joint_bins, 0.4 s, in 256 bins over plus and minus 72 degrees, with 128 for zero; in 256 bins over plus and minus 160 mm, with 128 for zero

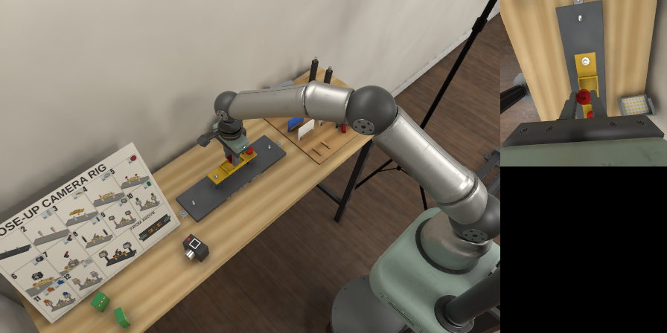R joints -25 49 -4 71 4 61 -68, 631 247 124, 0 0 -100, 100 -3 0, 25. Torso joints 578. Base. Camera 85 679 1060, 42 -39 -82, -67 -74 1

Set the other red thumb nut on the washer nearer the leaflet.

125 140 134 110 124 134 110 35 128 128 128 128
